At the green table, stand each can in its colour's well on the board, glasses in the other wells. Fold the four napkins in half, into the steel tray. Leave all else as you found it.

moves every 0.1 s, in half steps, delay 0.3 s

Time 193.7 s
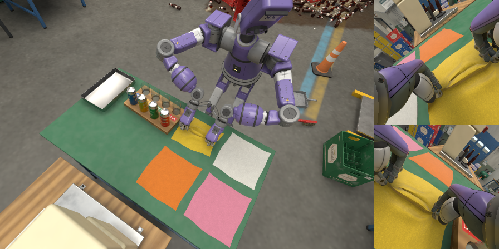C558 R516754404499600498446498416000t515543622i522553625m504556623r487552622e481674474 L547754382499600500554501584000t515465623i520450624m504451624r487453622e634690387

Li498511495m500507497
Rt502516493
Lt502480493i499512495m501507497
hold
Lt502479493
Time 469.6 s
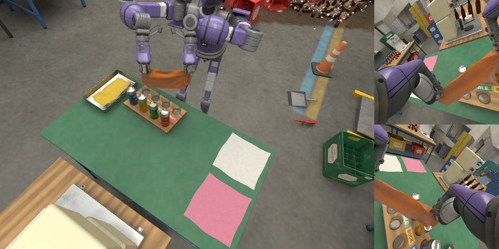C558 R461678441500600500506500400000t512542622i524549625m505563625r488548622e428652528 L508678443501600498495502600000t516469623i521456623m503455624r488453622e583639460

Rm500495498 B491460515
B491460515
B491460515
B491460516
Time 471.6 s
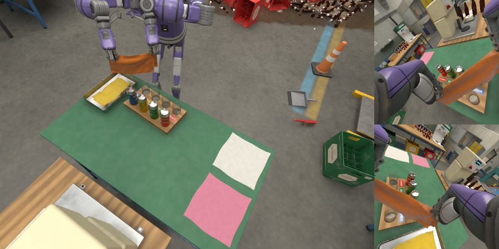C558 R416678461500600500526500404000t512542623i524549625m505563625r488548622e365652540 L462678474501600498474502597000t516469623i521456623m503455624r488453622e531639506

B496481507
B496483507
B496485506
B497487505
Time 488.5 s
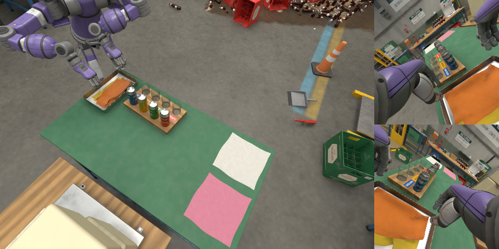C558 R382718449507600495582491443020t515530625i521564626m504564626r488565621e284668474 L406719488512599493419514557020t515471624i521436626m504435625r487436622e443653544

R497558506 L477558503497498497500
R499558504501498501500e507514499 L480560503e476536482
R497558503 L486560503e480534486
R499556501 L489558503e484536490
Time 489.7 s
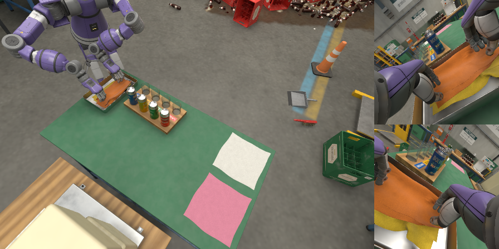C558 R381748451505600497583494445020t515530625i521564626m504564626r488565621e286680474 L398749489515598491418517554020t515471624i521436626m504435625r487436622e432674535

hold
R500504500 L499504501
R500508500 L497508503
R500510500 L497510503
R500510500 L499510501
L500508500
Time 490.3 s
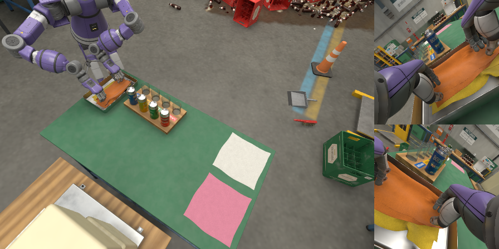C558 R381749451505600497583494445020t515530625i521564626m504564626r488565621e286680474 L397750489515598491418517554020t515471624i521436626m504435625r487436622e432674535

R500502500
R500502500 L501502499
L501502499
R500502500 L500502500
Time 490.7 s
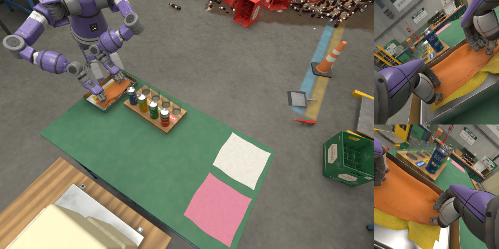C558 R381750451505600497583494445020t515530625i521564626m504564626r488565621e286681474 L397751490515598491418517554020t515471624i521436626m504435625r487436622e431676534

L500504500
R500502500 Lt500499500
R501502499 L500502500
R501502499 L503502503t501500501
R500502500 L506502506
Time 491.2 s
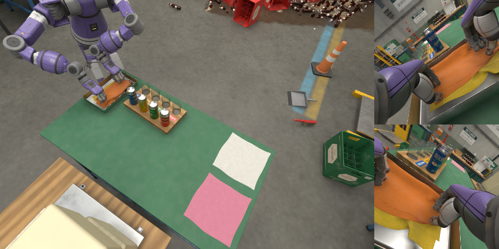C558 R381751451505600497583494445020t515530625i521564626m504564626r488565621e287681474 L397752489515598491418517554020t514470624i521436626m504435625r487436622e431676535

R500502500 L507502510
R500502500 L507502513t500502500
R500504500 L509502514
L510502516t499503500
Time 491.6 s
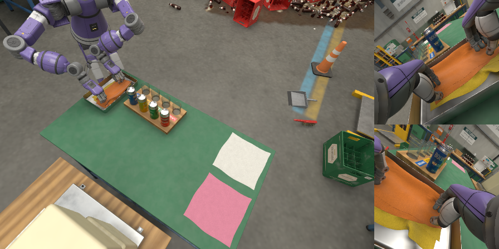C558 R381751451505600497583494445020t515530625i521564626m504564626r488565621e287681474 L398752490514599491418517554018t516469624i521436626m504435625r487436622e432676535

L510502513t499503501
R500502500 L507502510t498503501
Lt497503501
hold
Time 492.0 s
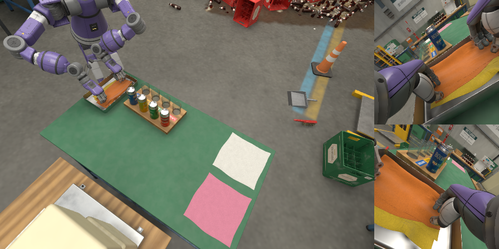C558 R381752451505600497583494445020t515530625i521564626m504564626r488565621e287682474 L400752493514598491418517554019t517469624i521436626m504435625r487436622e434676536

Lt496504500
hold
R501500499t498499500 L501500501
R501486499t498499499 L501488501
R501470499499500501500 L503470500t497503500
R500450500 L501450499501500501500t500499500
R499436501t501500501 L503436497t502498500e513456507
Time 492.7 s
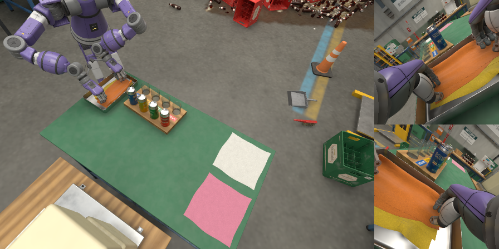C558 R381752451505600497583494445020t516530625i521564626m504564626r488565621e287682474 L400752494514599491418517554020t515471624i521436626m504435625r487436622e435676537

R500430500t501500501 L504430499501500504500t502497500e513450510
R500428500 L506428497501498504500e516452513
R497430500 L506432497504500504500e514458514
R494428500 L507428496506500506500e514454517
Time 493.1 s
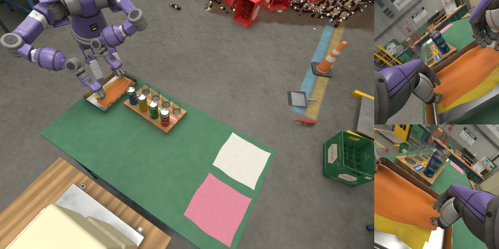C558 R381742451504600497583495445020t514529624i521564626m504564626r488565621e285677474 L401742494514599491418516554022t514472624i521436626m504435625r487436622e437670538

R496428501 L507428496504500507500
R496432501 L506432497504500507500
R497440500 L506440497503500506500e504454516
R497450500 L506450497501500504500e501448516
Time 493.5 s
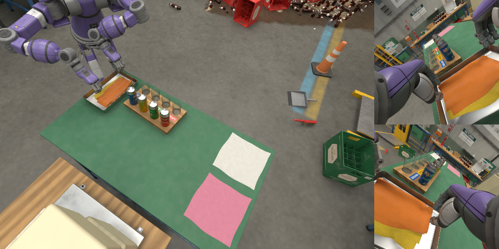C558 R380726451504600496583494445020t515529625i521564626m504564626r488565621e283671475 L402726493510599494417512554020t515470624i521436626m504435625r487436622e441659541

R497464500 L503462497503500503500e500460511
R497474500 L501474499503500503500e501480507
R499486499 L501486499e503492503
R500494500 Le499496504
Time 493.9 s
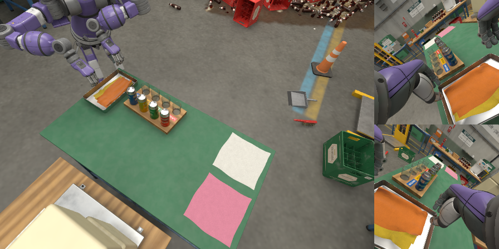C558 R380713451504600497583495445020t515529625i521564626m504564626r488565621e282666475 L403713493506600496417507555020t515470624i521436626m504435625r487436622e443650545

hold
hold
R506494514501504501500t500498500i500502500m500502500r500502500 L510494510500504500500t500503500i500497500m500498500r500497500
R511490531501510501500t500493500i500507500m500508500r500507500 L526488520501510501500t500508500i500492500m500492500r500491500
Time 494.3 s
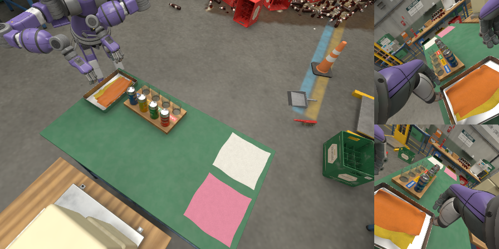C558 R379709451504600497583495445020t515529625i521564626m504564626r488565621e282665475 L403709493504600497416505555020t515470624i521436626m504435625r487436622e443647546

R517482551501516501500t500488500i500512500m500513500r500512500 L541482532501516501500t500514500i500486500m500487500r500486500
R521476564501520501500t500484500i500516500m500516500r500516500 L552478541501520501500t500517500i500483500m500483500r500485500
R523474571501522501500t500484500i500515500m500515500r500515500e545472489 L555474544501522501500t500515500i500486500m500486500r500487500
R523476571503524503500 L554474542503522503500r500491499
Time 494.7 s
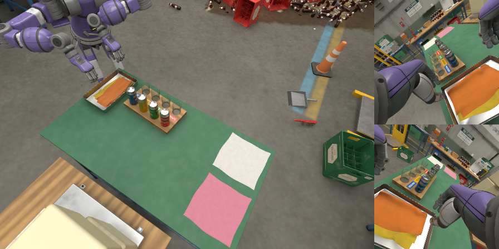C558 R380708454504600497582495442025t515527625i521567626m504567626r488567621e283665475 L406708494504600497418505558025t515473624i521433626m504433625r487432622e446646550

R523476571503524503500 L554474542503524503500e547498597
R523476568501522501500 L554476539501522501500e537498596
R520478559501518501500 L548480537501520501500
R516482549503516503500 L540482531501516501500
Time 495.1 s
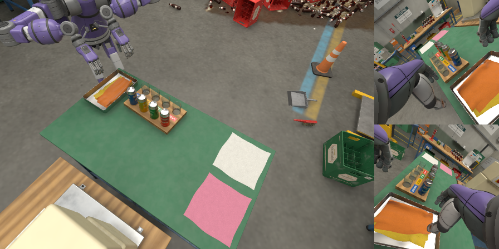C558 R385703469502600498571497429060t515509625i521584626m503585626r488585621e292660472 L417703504502600498429503570060t515491625i521415626m504415625r487415622e458645568

R511486537501512501500 L528486523501512501500
R509490525501508501500 L520492514503508500500
R504496513501504501500 L510496507
hold
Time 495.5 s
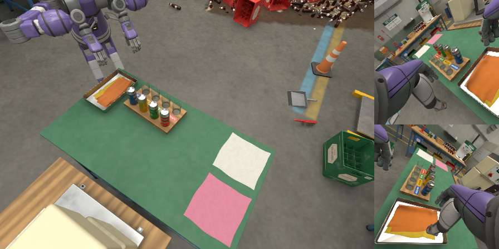C558 R389698482501600499560499420064t515507625i521586626m503586626r488586621e305654471 L428698511501600498440502580063t515492625i521415626m504414625r487413621e465646587

L500500500500500500500
hold
hold
L500500500 B500502499
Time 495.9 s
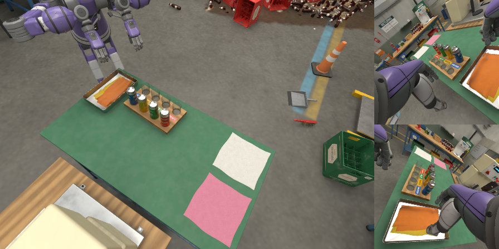C558 R390697486500600499556499417064t515507625i521586626m503586626r488586621e309652471 L430697514501600500443501582063t515492625i521415626m504414625r487413621e466647592

R500500500 B500504496
B501507494
B501511491
B501514489
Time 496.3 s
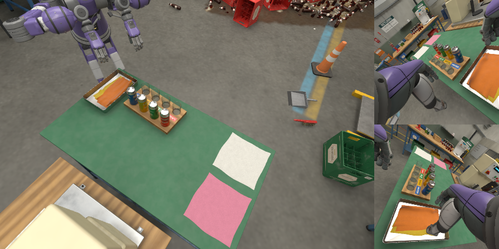C558 R390697486500600500556500417064t515507625i521586626m503586626r488586621e309652471 L430697514501600500443501582063t515492625i521415626m504414625r487413621e467647592

B502516486
B502519484
B502521482
B503524479
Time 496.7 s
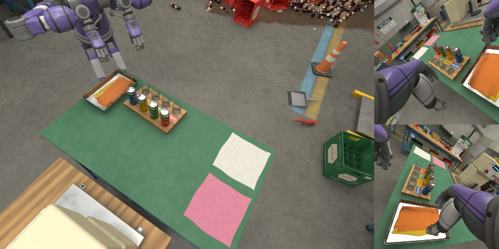C558 R392697487500600500554500416064t515507625i521586626m503586626r488586621e310652474 L433697514501600500446501584063t515492625i521415626m504414625r487413621e470647591

B503526477
B503529475
B503530475
B504533473
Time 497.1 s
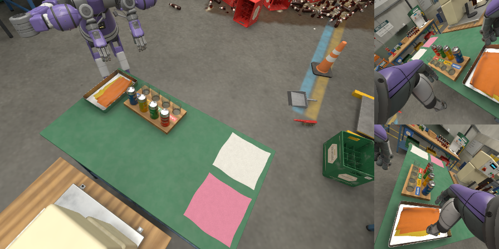C558 R394697489500600499549499413064t515507625i521586626m503586626r488586621e312652480 L437697513501600500451501587063t515492625i521415626m504414625r487413621e478647588

B504534471
B504535469
B505537468
B505538468
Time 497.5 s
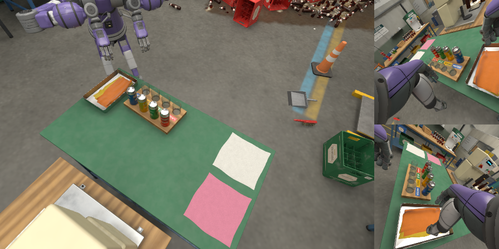C558 R399697491500600499542499409064t515507625i521586626m504586626r488586621e315652489 L443697512501600499458501591063t515492625i521415626m504414625r487413621e490647583

B505539467
B504539466
B504539467
B505539466
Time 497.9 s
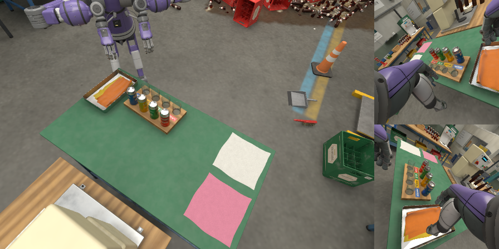C558 R404697493500600499533500406064t515507625i521586626m504586626r488586621e321652499 L450697510501600499467501594063t515492625i521415626m504414625r487413621e503647576

B505539466
B505539467
B505539467
B504537468
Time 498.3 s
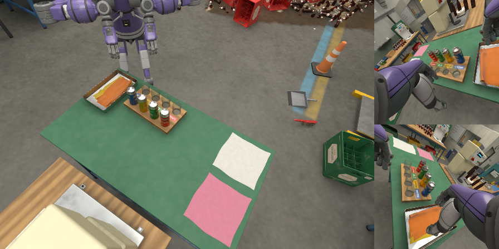C558 R409697496500600499523499403064t515507625i521586626m503586626r488586621e327652509 L456697507500600499477501597063t515492625i521415626m504414625r487413621e517647568

B504536469
B504535470
B504533472
B504532473
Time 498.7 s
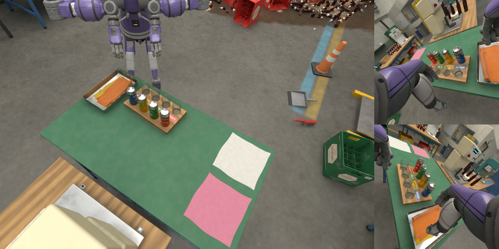C558 R415697497500600500513500401064t515507625i521586626m503586626r488586621e335652519 L463697503500600499487501599063t515492625i521415626m504414625r487413621e529647558

B504530474
B503528476
B502526478
B502523480
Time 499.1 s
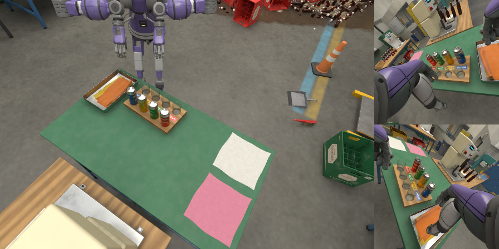C558 R420697497500600500505500400064t515507625i521586626m503586626r488586621e342652527 L469697500500600499495501600063t515492625i521415626m504414625r487413621e539647548

B502521482
B502518484
B502515487
B502512490
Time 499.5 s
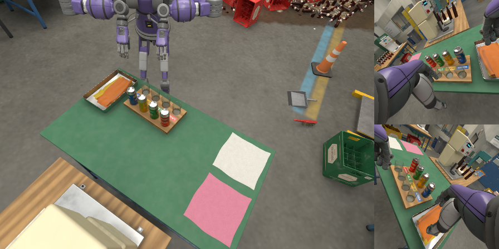C558 R424697498500600500498500400064t515507625i521586626m503586626r488586621e348652532 L472697497500600499502501600063t515492625i521415626m504414625r487413621e546647541

B501510492
B500507494
B500504497
hold
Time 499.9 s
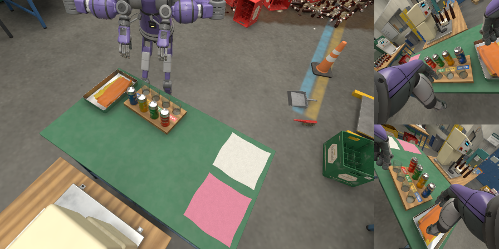C558 R426697498500600500494500400064t515507625i521586626m504586626r488586621e352652535 L474697495500600499505501600063t515492625i521415626m504414625r487413621e550647535

B501501500
B501502499
B501505498
B501506498
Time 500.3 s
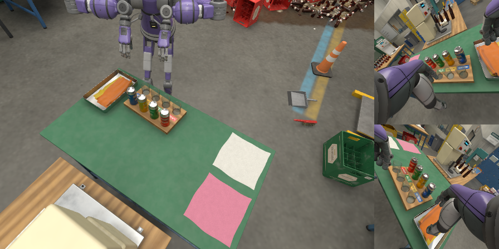C558 R426697498500600500494500400064t515507625i521586626m503586626r488586621e353652536 L475697495500600499506501600063t515492625i521415626m504414625r487413621e551647534

B502508498
B503509498
B503511497
B504512496
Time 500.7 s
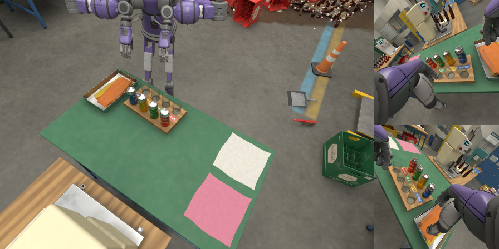C558 R428697497500600500493500400064t515507625i521586626m504586626r488586621e354652536 L477697494500600499507501600063t515492625i521415626m504414625r487413621e553647533

B504513496
B504515496
B505516495
B506518494
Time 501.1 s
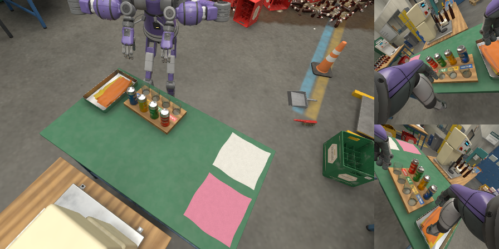C558 R431697496500600500492500400064t515507625i521586626m503586626r488586621e358652535 L480697492500600499508501600063t515492625i521415626m504414625r487413621e557647530

B506519494
B506520494
B506522494
B506523494
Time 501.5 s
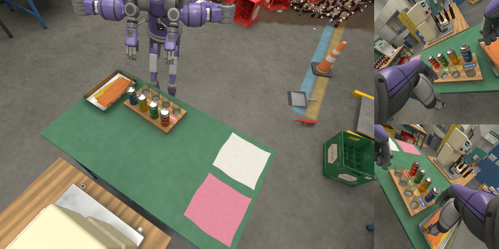C558 R437697493500600500491500400064t515507625i521586626m503586626r488586621e364652534 L485697489500600499509501600063t515492625i521415626m504414625r487413621e562647526

B507524493
B508526492
B508527492
B508527492
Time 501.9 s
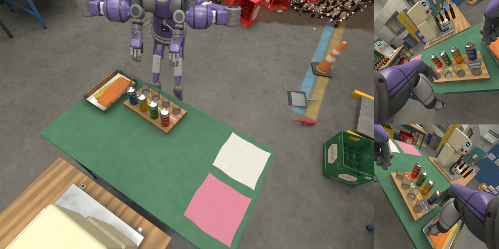C558 R444697490500600500489500401064t515507625i521586626m504586626r488586621e372652532 L493697485500600499511501599063t515492625i521415626m504414625r487413621e570647521

B509528491
B509530491
B509532491
B510533491
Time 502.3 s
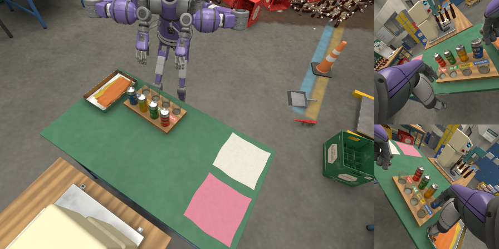C558 R453697486500600500486500401064t515507625i521586626m504586626r488586621e381652530 L501697479500600499514501599063t515492625i521415626m504414625r487413621e579647514

B510534490
B510534490
B510534489
B511535489
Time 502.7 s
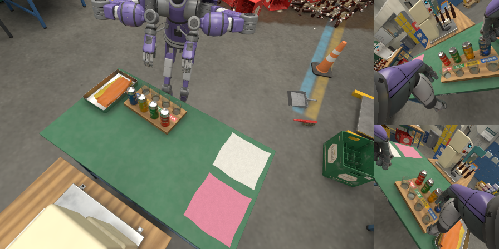C558 R463697481500600500483500401064t515507625i521586626m503586626r488586621e392652527 L511697473500600499516501599063t515492625i521415626m504414625r487413621e590647505

B511536489
B511537489
B511538489
B512539489
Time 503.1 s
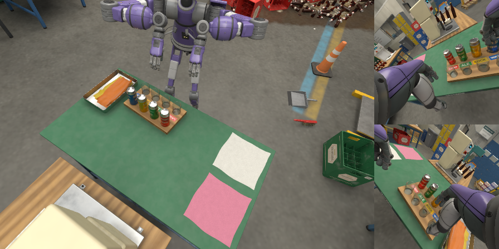C558 R473697475500600500480500402064t515507625i521586626m503586626r488586621e405652523 L521697465500600499520501598063t515492625i521415626m504414625r487413621e601647495

B512538489
B512539488
B512540488
B512540488
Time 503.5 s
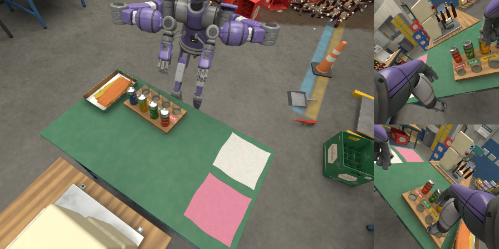C558 R485697468500600500477500403064t515507625i521586626m503586626r488586621e418652519 L533697457500600499523501597063t515492625i521415626m504414625r487413621e613647484

B512541488
B512540488
B513541488
B512540488
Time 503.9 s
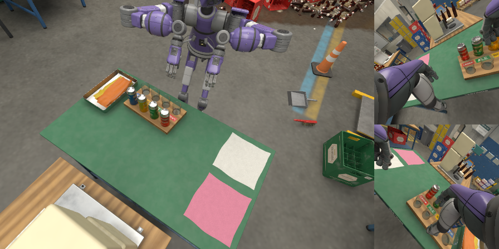C558 R497697460500600500473500404064t515507625i521586626m503586626r488586621e432652513 L544697447500600499526501596063t515492625i521415626m504414625r487413621e626647472

B512541488
B512541488
B513541488
B513541488
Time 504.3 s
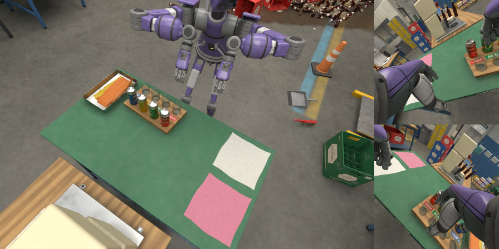C558 R509697452500600500470500405064t515507625i521586626m504586626r488586621e446652507 L556697437500600499530501595063t515492625i521415626m504414625r487413621e638647459

B512540488
B512541488
B512540488
B512540488
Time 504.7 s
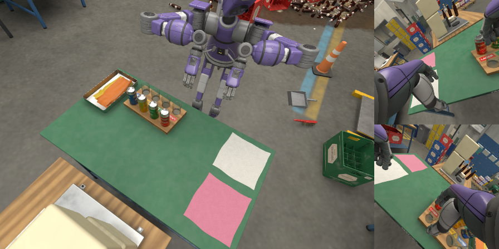C558 R521697443500600500466500406064t515507625i521586626m504586626r488586621e459652501 L567697427500600499533501594063t515492625i521415626m504414625r487413621e650647445

B512540488
B512540488
B512539488
B511537489
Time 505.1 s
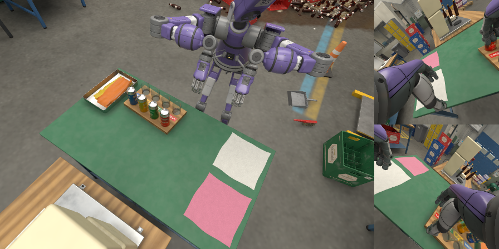C558 R532697434500600500463500407064t515507625i521586626m504586626r488586621e473652494 L577697416500600499537501593063t515492625i521415626m504414625r487413621e661647432

B511537489
B511537489
B511537489
B511536490
